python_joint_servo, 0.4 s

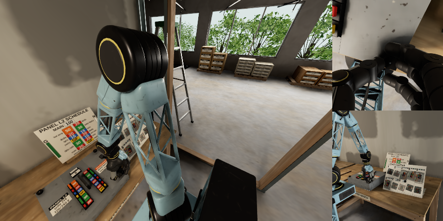R joints 33 11 31 145 -13 27 82, 421 -24 115, -1 0 -100, 31 -95 0, 17, tips 0 -17 174, 30 4 173, 0 24 179, -30 4 173. Torso joints 526. Base. Camera -14 129 835, 44 -70 -56, -84 -53 0
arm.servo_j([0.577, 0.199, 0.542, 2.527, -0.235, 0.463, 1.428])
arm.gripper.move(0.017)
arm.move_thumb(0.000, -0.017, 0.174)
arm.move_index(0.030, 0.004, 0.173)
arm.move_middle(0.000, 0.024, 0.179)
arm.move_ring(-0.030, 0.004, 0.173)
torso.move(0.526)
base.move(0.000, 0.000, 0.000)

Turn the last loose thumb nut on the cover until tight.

arm.servo_j([0.446, 0.191, 0.400, 2.518, -0.171, 0.458, 2.026])
arm.gripper.move(0.002)
arm.move_thumb(0.000, 0.006, 0.164)
arm.move_index(0.030, 0.003, 0.173)
arm.move_middle(0.000, 0.004, 0.172)
arm.move_ring(-0.030, 0.003, 0.173)
